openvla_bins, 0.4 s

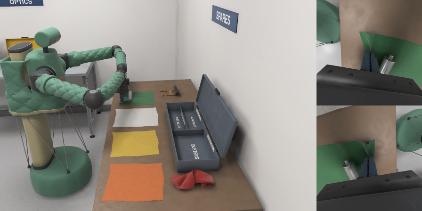R -286 -40 2178, 0 91 42, -100 2 -5, 2. L -294 -106 2319, 0 91 42, 100 -3 5, 2. Base. Camera 1686, -2 -91 -42

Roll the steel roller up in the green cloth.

135 112 121 125 119 147 0 135 112 121 127 119 148 13 128 128 128
